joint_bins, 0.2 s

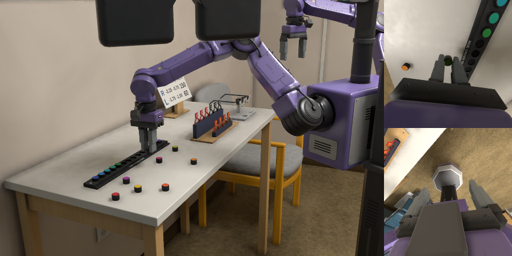R joints 148 24 70 84 95 130 -170, 416 -80 1094, 0 0 -100, 0 -100 0, 94. L joints 142 10 -61 89 53 -79 -108, 373 613 866, 0 -1 -100, 86 50 -1, 20. Torso joints 558. Base. Camera -726 1169 1309, 80 -53 -30, -56 -83 -2

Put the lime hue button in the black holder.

128 128 128 128 128 128 128 255 113 152 133 86 131 114 141 0 128 128 128 128
